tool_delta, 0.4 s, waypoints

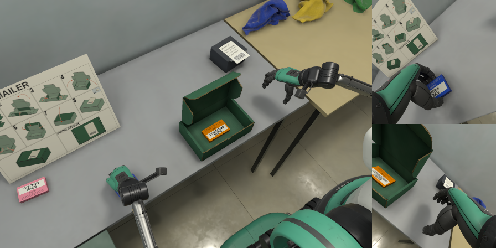R 350 850 662, -7 100 5, -69 -9 72, 78, tips 15 0 125, 21 93 125, 4 93 125, -12 94 122, -27 92 108. L -174 962 347, -1 100 2, 60 2 -80, 49, tips 16 -12 125, 21 -76 126, 4 -75 125, -13 -75 122, -27 -72 109. Base. Camera 1777, 2 85 52, 100 -2 0

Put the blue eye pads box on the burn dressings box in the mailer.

R500500500500500500499t500500500i500500500m500500500r500500500l499503499 L509501459500500501486t500487499i500507500m500504499r500502500l500500500 B500500500
